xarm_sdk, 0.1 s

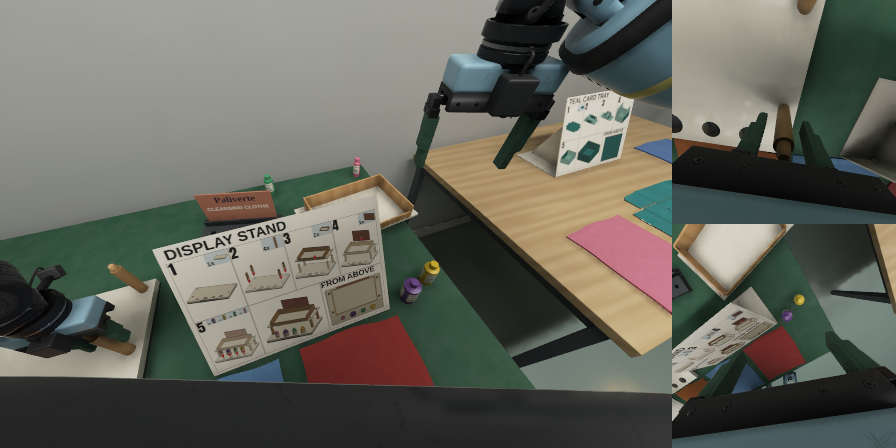R 458 -177 1194, 0 0 -100, 0 -100 0, 110. L 276 453 896, 0 0 -100, 33 -94 0, 46. Base. Camera 160 2 1374, 67 1 -74, 2 -100 0
right.set_servo_cartesian([458.0, -176.8, 1193.8, -180.0, 0.0, 0.0])
right.set_gripper_position(850)
left.set_servo_cartesian([276.2, 453.2, 896.4, 179.8, -0.1, 19.1])
left.set_gripper_position(355)
base.move(0.0, 0.0, 0.0)

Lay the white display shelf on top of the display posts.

right.set_servo_cartesian([457.6, -177.1, 1193.7, -180.0, 0.0, 0.0])
left.set_servo_cartesian([275.2, 453.2, 924.4, 179.8, -0.1, 19.1])
base.move(0.0, 0.1, 0.0)
